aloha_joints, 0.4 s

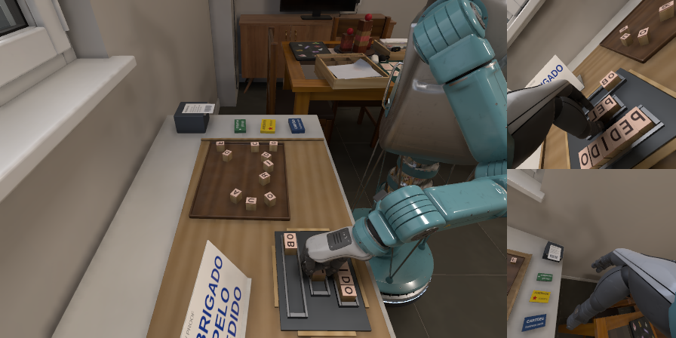R joints 131 0 -84 81 -96 95 -99, 477 74 448, 0 0 -100, 100 0 0, 96, tips 15 -12 123, 21 106 124, 4 106 125. L joints -37 12 70 112 61 -64 -23, 130 603 44, 2 0 -100, -86 -51 -2, 11, tips 15 -30 124, 15 -66 125, 7 -45 62. Torso joints 281. Base. Camera 83 921 555, 42 -65 -64, -84 -54 -1
[-0.647, 0.214, 1.229, 1.961, 1.069, -1.123, -0.394, 0.11, 0.015, -0.030, 0.124, 0.015, -0.066, 0.125, 0.007, -0.045, 0.062, 2.281, -0.003, -1.470, 1.411, -1.669, 1.654, -1.732, 1.00, 0.015, -0.012, 0.123, 0.021, 0.106, 0.124, 0.004, 0.106, 0.125, 0.281, 0.000, 0.000, 0.000]

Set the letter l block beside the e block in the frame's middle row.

[-0.644, 0.210, 1.227, 1.965, 1.060, -1.122, -0.384, 0.10, 0.015, -0.029, 0.124, 0.015, -0.066, 0.125, 0.007, -0.045, 0.062, 2.281, -0.003, -1.470, 1.411, -1.669, 1.654, -1.733, 1.00, 0.015, -0.012, 0.123, 0.021, 0.106, 0.124, 0.004, 0.106, 0.125, 0.281, 0.000, 0.000, 0.000]
